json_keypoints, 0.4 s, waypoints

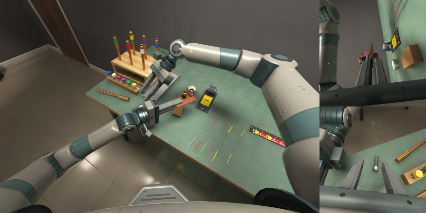R 581 45 113, -26 62 -74, 92 39 0, 47. L 520 -120 115, 39 -92 -1, -1 1 -100, 6. Camera 132 -5 578, 62 -4 -78, -6 -100 0
{"right": {"points": [612.0, -29.1, 202.4, 549.4, 31.8, 113.5, 611.7, 57.8, 113.2]}, "left": {"points": [472.7, -9.4, 116.0, 519.5, -119.7, 101.8, 519.7, -119.9, 127.4]}}

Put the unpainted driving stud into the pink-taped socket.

{"right": {"points": [622.6, -11.8, 137.2, 556.8, 58.9, 58.4, 619.1, 84.8, 58.5]}, "left": {"points": [472.3, -9.5, 115.9, 519.2, -119.9, 105.5, 519.2, -120.0, 125.5]}}
